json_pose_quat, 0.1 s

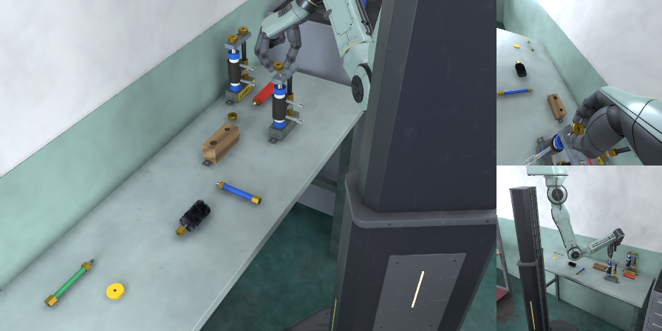R 478 211 236, 0 0 -100, 1 100 0, 21, tips 20 38 148, 31 78 149, 8 79 149, -14 51 68. Base. Camera -738 289 952, 75 1 -66, -1 -100 -3
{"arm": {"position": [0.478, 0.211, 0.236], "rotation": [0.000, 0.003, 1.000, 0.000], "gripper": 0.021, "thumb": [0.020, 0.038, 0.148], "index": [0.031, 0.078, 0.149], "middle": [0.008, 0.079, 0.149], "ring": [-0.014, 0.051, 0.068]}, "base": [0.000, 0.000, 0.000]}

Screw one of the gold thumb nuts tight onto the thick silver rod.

{"arm": {"position": [0.477, 0.209, 0.234], "gripper": 0.006, "thumb": [0.021, 0.052, 0.144], "index": [0.030, 0.070, 0.148], "middle": [0.008, 0.073, 0.147]}}
